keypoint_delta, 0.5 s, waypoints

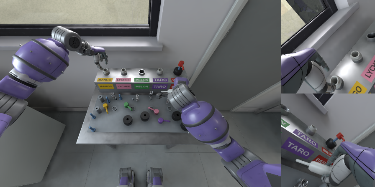R 200 437 325, 25 94 22, 27 -28 92, 12, tips 15 26 124, 16 63 126, 7 43 64, -10 43 56. L -215 375 465, 1 100 1, -35 1 -94, 22, tips 15 -21 124, 15 -73 126, 6 -43 74, -10 -40 66. Base. Head 0 55. Camera 547, 0 82 57, 100 0 0

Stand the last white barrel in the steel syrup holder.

R432468519591456512567468492t502518495i502481494m500501499r500501499 L500500500501500504498500496t500500500i500500500m500500500r500500499 B500500500 E500500
